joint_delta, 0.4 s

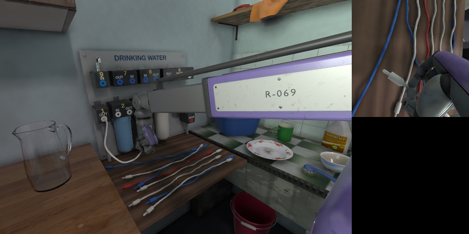R joints -7 80 230 4 -87 133, 743 119 91, 24 53 -81, -55 -61 -57, 0, tips 17 40 104, 20 54 103, 7 33 70, -8 29 65, -17 31 56. Torso joints 708. Base. Camera 128 370 462, 77 -56 -31, -60 -80 -3

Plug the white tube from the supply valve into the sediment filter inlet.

R545524468679562316500t504523481i505479480m500500500r500500499l501500501
